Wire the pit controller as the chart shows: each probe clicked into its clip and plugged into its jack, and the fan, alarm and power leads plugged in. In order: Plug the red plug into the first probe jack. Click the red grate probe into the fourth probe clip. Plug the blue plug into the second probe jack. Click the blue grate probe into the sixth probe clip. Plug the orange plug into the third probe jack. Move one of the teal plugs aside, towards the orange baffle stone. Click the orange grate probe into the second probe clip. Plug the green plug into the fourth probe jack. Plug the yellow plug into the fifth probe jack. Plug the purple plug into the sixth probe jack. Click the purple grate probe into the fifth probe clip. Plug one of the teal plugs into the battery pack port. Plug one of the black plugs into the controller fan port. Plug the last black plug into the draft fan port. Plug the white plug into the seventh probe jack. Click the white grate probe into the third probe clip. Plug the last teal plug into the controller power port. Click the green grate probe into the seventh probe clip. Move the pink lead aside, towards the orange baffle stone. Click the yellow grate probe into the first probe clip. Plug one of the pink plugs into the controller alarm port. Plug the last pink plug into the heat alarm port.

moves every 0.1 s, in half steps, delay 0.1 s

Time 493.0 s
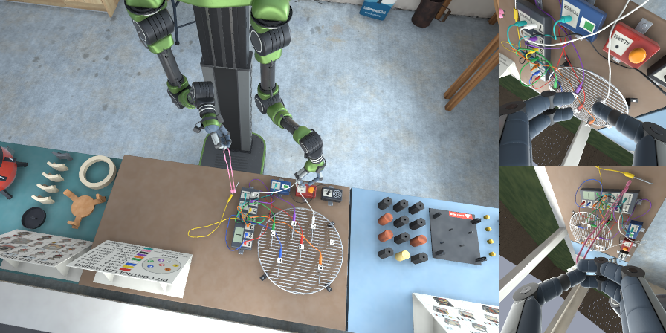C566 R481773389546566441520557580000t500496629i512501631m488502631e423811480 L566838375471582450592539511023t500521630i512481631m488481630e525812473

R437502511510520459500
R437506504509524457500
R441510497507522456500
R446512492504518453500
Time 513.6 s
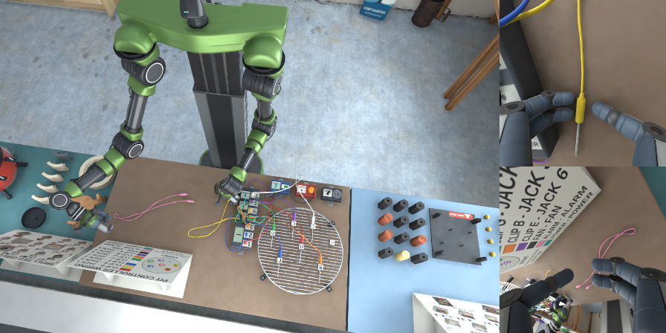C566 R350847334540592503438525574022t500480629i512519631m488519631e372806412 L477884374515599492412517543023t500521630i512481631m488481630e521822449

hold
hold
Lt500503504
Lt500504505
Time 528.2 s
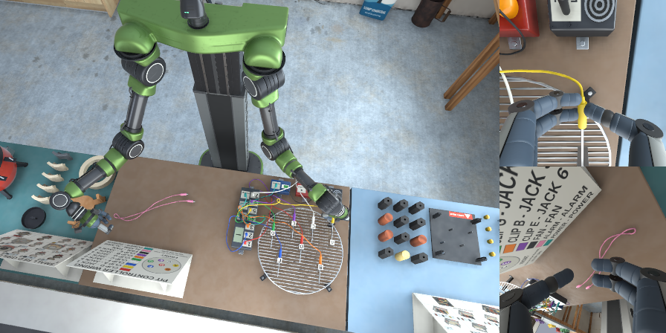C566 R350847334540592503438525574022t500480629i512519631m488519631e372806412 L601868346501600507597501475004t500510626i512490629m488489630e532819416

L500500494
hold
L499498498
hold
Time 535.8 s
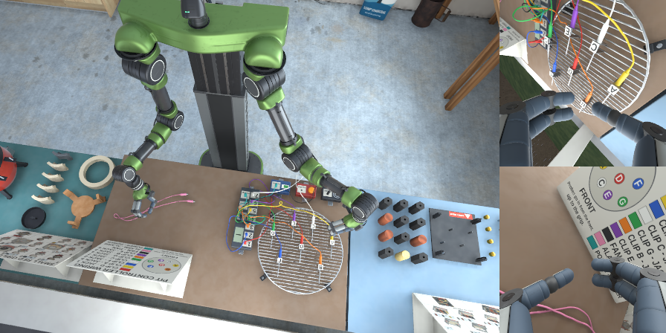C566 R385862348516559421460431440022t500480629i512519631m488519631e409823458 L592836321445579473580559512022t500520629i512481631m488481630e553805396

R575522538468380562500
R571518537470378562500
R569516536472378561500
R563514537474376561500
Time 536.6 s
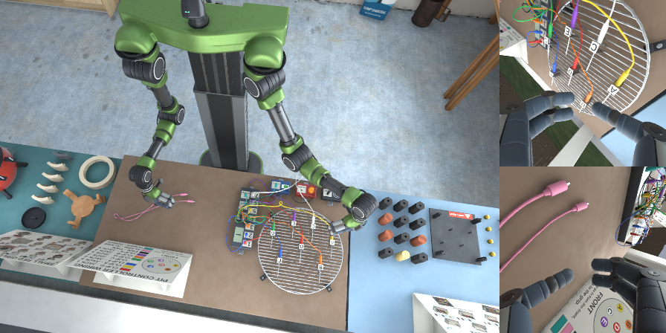C566 R409868360564568463572431498022t500480629i512519631m488519631e409823463 L592836321445579474580559512022t500520629i512481631m488481630e553805396

R549512533485374558500
R550512531487374559500
R548512531488374557500
R548512531489376557500
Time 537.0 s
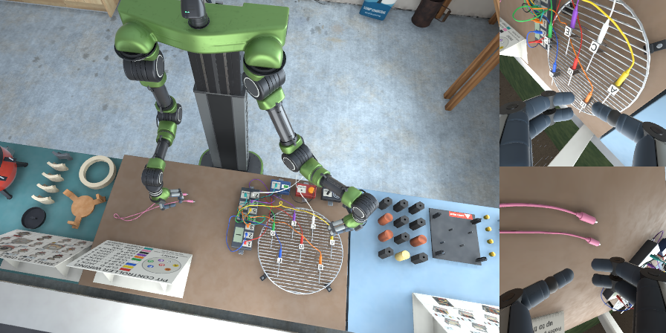C566 R417871366551586498572458556022t500480629i512519631m488519631e407823463 L592836321445579474580559512022t500520629i512481631m488481630e553805396

R548512531490380555500
R543510527494394548500
R532506521495418536500
R521504514496446524500
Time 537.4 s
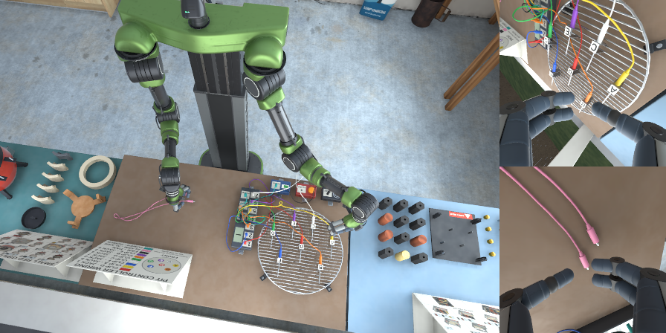C566 R424873371516597517529479593022t500480629i512519631m488519631e405823463 L592836321445579474580559512022t500520629i512481631m488481630e553805396

hold
hold
hold
hold
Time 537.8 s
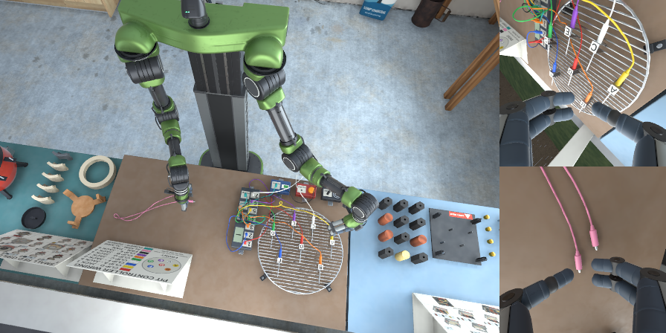C566 R427874372501599517508483598022t500480629i512519631m488519631e404823463 L592836321445579474580559512022t500520629i512481631m488481630e553805396

hold
R500498502500500500500
hold
L497498503
R498500501
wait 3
R497506503
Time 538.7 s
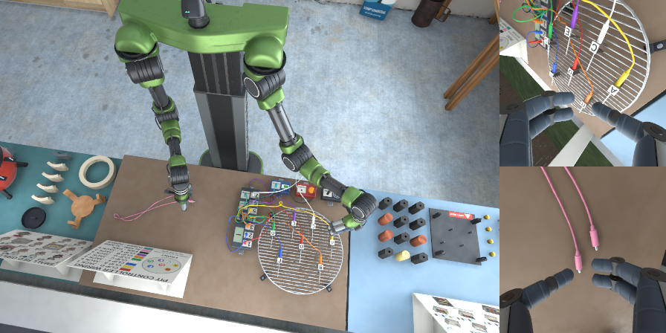C566 R427874372501599517508483598022t500480629i512519631m488519631e404823463 L592836321445579474580559512022t500520629i512481631m488481630e553805396

R497514503
R495526503500502500500
R495534503
R495540503500502498500
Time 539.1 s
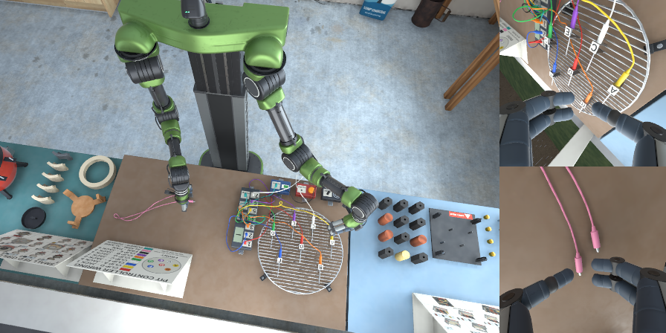C566 R426876372501598517509483598022t500480629i512519631m488519631e404823463 L592836321445579474580559512022t500520629i512481631m488481630e553805396

R495542503
R497538503
R498534501
R497528503
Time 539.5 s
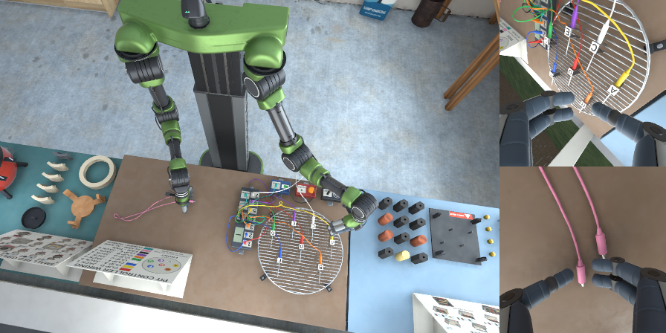C566 R426883372502598518509482598022t500480629i512519631m488519631e404823463 L592836321445579474580559512022t500520629i512481631m488481630e553805396

R497524503
R499518504
R499516506t500498502
hold
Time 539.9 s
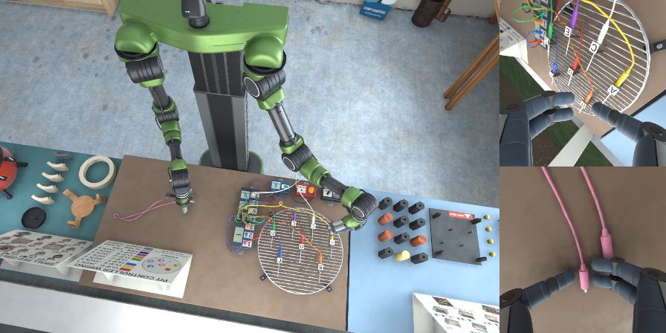C566 R426885372502599517509483598020t500482626i512519631m488519631e404823463 L592836321445579474580559512022t500520629i512481631m488481630e553805396

Rt500496505
Rt500495505
Rt500494506
Rt500500504i500495500m500495500 L498496501
R499516510t500501503
R499518512t500502503i500495500m500495500
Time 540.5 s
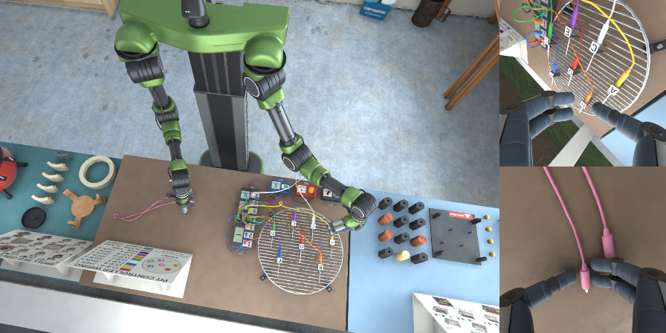C566 R426885371502599516509484598016t500484627i512518631m488517631e404823463 L592836321445579474580559512022t500520629i512481631m488481630e553805396

R499518512t500502503i500495500m500495500
Rt500501503i500495500m500495500
Rt500495504i500495500m500500499
Ri500495500m500501500
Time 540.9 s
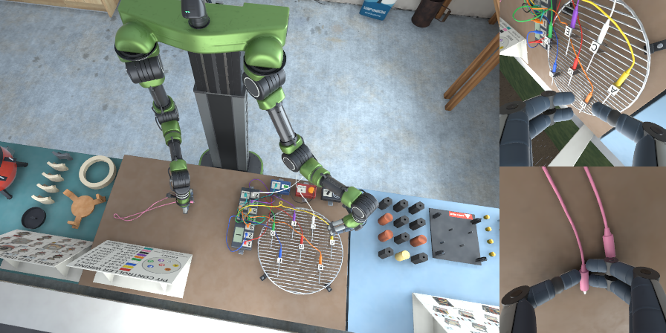C566 R426886372502599516509484598006t500489626i512512631m488513631e404823463 L592836321445579474580559512022t500520629i512481631m488481630e553805396

Rt500498503i500499499m500498499
Rt500503500i500496497m500493497
Rt500508497i500493495m500490495
Rt500509496i500491495m500489494
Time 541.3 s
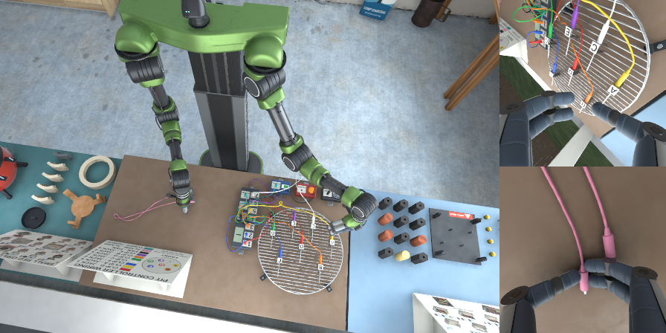C566 R426886372502599516509483598005t500489625i512510630m488513630e404823463 L592836321445579474580559512022t500520629i512481631m488481630e553805396

Rm500490495
Rm500490496
Rt500507498
R498506508
R498484508
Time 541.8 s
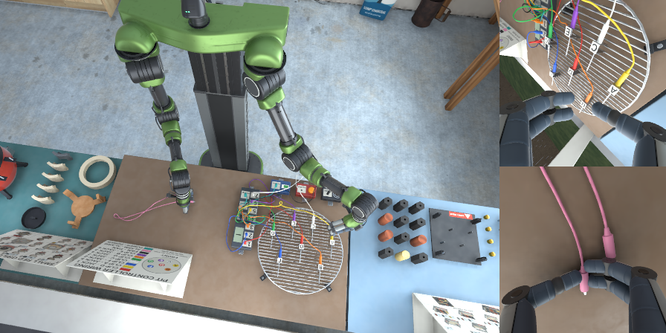C566 R426886372502599517509483598003t500490624i512510629m488512629e404823463 L592836321445579474580559512022t500520629i512481631m488481630e553805396

R501458504501504496500
R517432496502522478500
R535418491508546454500
R555426487515566434500t500509495m500490494
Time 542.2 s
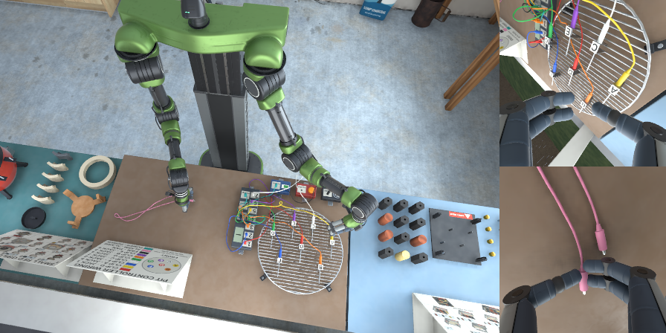C566 R428880372509598517514481597003t500490626i512509629m488511630e404823464 L592836321445579474580559512022t500520629i512481631m488481630e553805396

R568438486524578422500
R576448486536584416500
R578454485545584414500
R580460487555580415500
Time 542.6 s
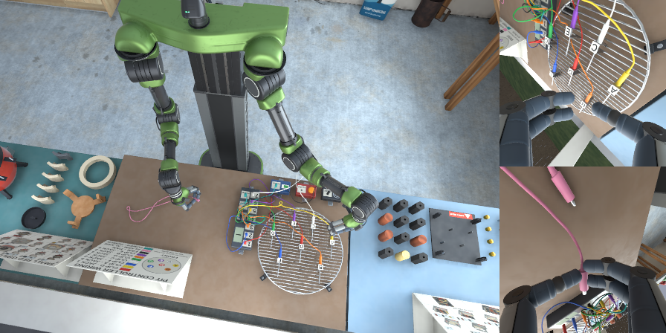C566 R440870370556581517540456581003t500490626i512509629m488511630e406823461 L592836321445579474580559512022t500520629i512481631m488481630e553805396

R580464487565576417500
R579468489574572422500i500491496m500490495
R579470489581566426500
R577474491588562430500
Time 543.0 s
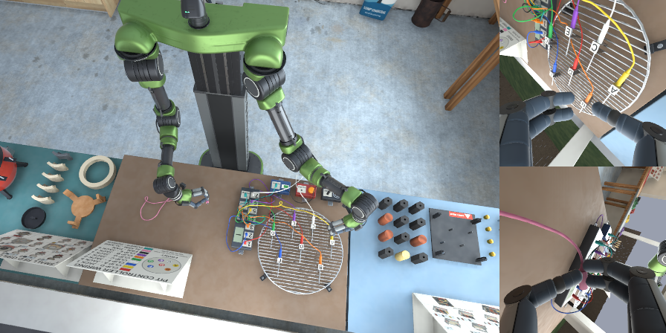C566 R454863368590543507537416539001t500491626i512509630m488510630e406823457 L592836321445579474580559512022t500520629i512481631m488481630e553805396

R575478490596556434500i500491495
R572484494602548440500
R571488496608540443500
R571494498614534449500
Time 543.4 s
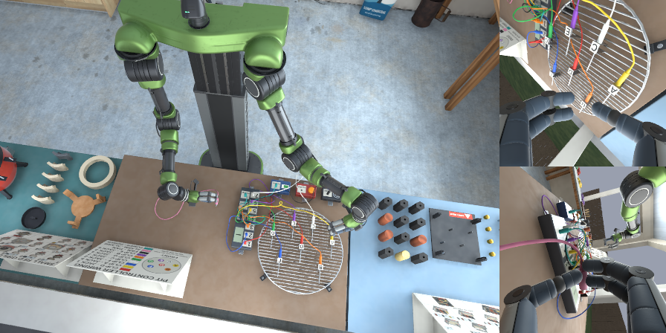C566 R466859366599511492511401488001t500491626i512508630m488510630e407823454 L592836321445579474580559512022t500520629i512481631m488481630e553805396

R571498498619526454500
R568502499622518461500
R568506501622510465500
R566510500620502473500
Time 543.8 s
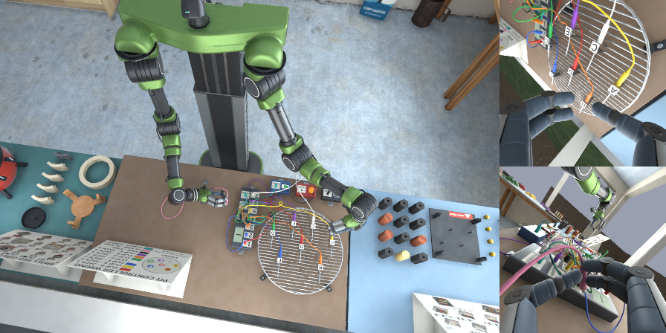C566 R479858365597495476478436426001t500491626i512508630m488510630e407823447 L592836321445579474580559512022t500520629i512481631m488481630e553805396

R560518501611496479500
R541530500578494485500
R522538504543496493500
R507532504
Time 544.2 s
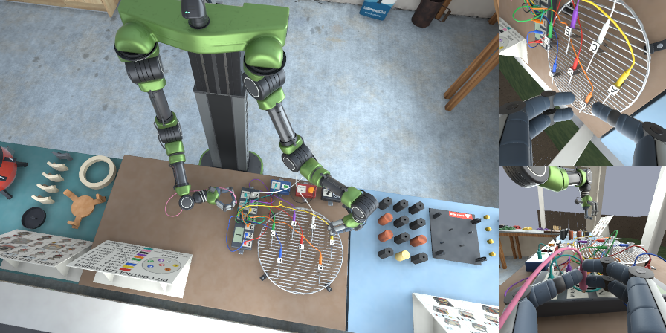C566 R487861364597498474474485405001t500491626i512508630m488510630e410822438 L592836321445579474580559512022t500520629i512481631m488481630e553805396

hold
hold
hold
hold
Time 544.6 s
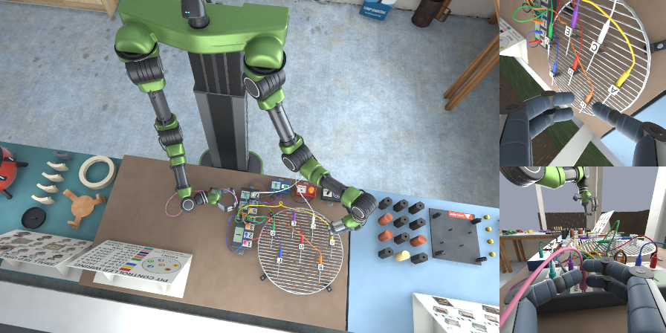C566 R488865365597499475475493403001t500491626i512508630m488510630e411821435 L592836321445579474580559512022t500520629i512481631m488481630e553805396

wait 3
R498498501
hold
hold
R504498501
